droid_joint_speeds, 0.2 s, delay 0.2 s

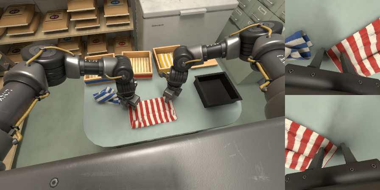R joints 77 32 -111 105 -65 -17 117, 439 -227 16, -1 1 -100, 69 -72 -2, 48. L joints 75 -1 -109 87 -70 -14 135, 429 -1 16, 0 -1 -100, -68 -73 1, 45. Torso joints 803. Camera 115 -12 681, 48 -9 -87, -18 -98 0

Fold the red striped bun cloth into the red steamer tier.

[-0.02, -0.01, 0.00, -0.03, 0.02, -0.01, -0.02, 0.57, -0.02, 0.00, -0.01, -0.03, 0.02, -0.01, -0.03, 0.59, 0.000]
